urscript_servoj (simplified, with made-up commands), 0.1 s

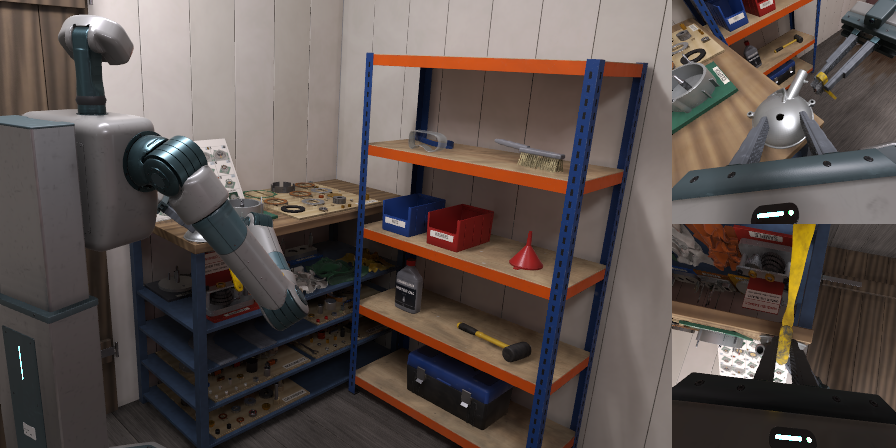R joints 23 26 -41 118 -124 52 -23, 545 49 884, 34 84 -43, -94 34 -8, 21. L joints 86 64 -115 127 -144 24 40, 561 191 904, 50 -58 -65, -78 -63 -4, 58. Torso joints 715. Base. Camera -822 -1152 1470, 84 47 -28, 50 -86 4
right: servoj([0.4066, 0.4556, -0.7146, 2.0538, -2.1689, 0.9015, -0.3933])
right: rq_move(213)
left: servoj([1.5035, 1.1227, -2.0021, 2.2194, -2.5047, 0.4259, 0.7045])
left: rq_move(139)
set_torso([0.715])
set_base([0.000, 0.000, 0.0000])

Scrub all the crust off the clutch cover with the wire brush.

right: servoj([0.4029, 0.4574, -0.7148, 2.0519, -2.1699, 0.8890, -0.4061])
right: rq_move(254)
left: servoj([1.5165, 1.0979, -2.0401, 2.1905, -2.4438, 0.4026, 0.6872])
left: rq_move(140)
set_torso([0.714])
set_base([0.000, 0.000, 0.0005])
